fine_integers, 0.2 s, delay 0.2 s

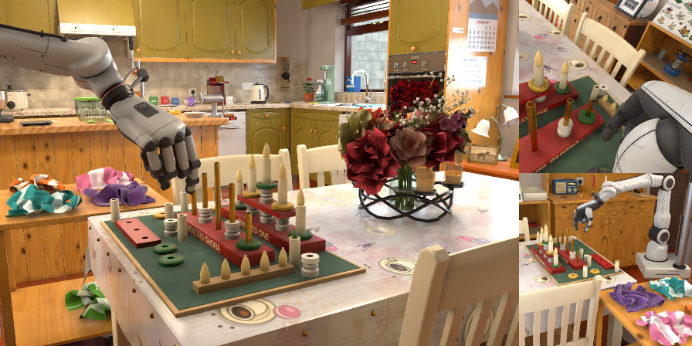R 609 139 937, 16 22 -96, 79 -62 -1, 27, tips 21 33 176, 21 100 179, 9 62 105, -14 57 94, -30 55 85. Camera 695 -863 1136, 8 98 -18, 100 -9 -1
60939,13946,93735,-26874,-12996,-3662,2687,2114,3297,17611,2144,10047,17857,908,6181,10512,-1416,5720,9385,-3010,5517,8499

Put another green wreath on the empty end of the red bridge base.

59541,9648,86106,-26873,-13168,-3676,2711,2128,3244,17613,2129,9997,17849,899,6215,10531,-1423,5733,9368,-3051,5589,8428
